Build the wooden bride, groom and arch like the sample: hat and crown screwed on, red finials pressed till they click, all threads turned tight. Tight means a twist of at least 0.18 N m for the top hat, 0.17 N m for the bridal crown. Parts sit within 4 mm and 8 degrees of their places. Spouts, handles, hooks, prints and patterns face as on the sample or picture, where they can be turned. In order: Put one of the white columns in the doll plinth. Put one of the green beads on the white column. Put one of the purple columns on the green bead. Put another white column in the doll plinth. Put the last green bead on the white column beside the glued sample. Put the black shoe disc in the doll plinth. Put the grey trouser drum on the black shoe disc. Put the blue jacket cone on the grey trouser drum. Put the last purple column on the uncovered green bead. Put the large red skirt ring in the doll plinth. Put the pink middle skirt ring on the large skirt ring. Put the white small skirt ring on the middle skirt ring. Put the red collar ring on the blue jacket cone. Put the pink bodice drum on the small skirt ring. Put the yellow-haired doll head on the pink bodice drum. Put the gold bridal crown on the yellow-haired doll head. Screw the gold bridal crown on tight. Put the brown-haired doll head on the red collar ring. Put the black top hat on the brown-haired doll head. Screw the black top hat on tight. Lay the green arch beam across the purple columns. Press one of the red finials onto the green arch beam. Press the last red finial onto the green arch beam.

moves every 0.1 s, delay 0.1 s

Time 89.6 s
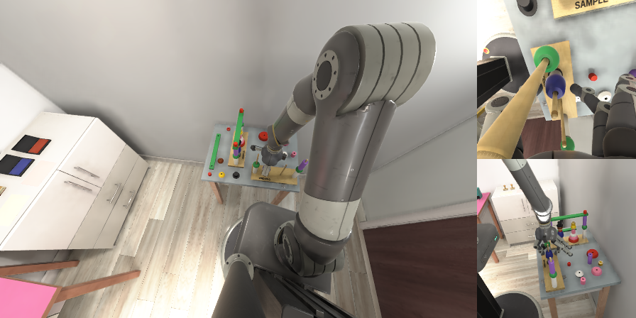C561 R541692343500600500535500593053t500461676i530618663m500537679r470622659e543534300

R500466500t500505500
R501457501t500505500m500496500
R503453506499502500500t500503500i500506495m500495499r500504496
R507460520499508500500t500501500m500498500r500505495
R511474534499514500500t500502500r500505496
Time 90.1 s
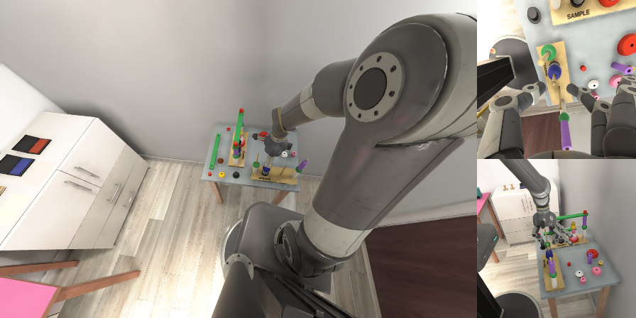C561 R541670345500600500538500592038t500467676i530620661m500529678r470619662e545526282

R514497542499517500500i500503497
R516515545500518500500
R517523545500518500500r500504496
R516524545501518500500i500503497
R516524545501519500500
